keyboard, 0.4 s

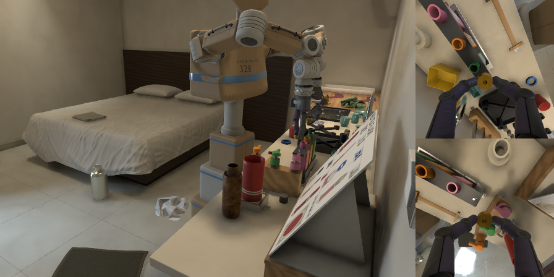R 338 328 992, 0 100 0, -4 0 -100, 23, tips 0 -20 145, 0 19 146. L 457 331 1218, 0 100 0, -50 0 87, 23, tips 0 21 146, 0 -19 146. Base. Camera 544, 0 33 94, 100 -1 0

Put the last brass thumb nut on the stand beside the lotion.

R> x15 L> x15 B 10 62 -2.6
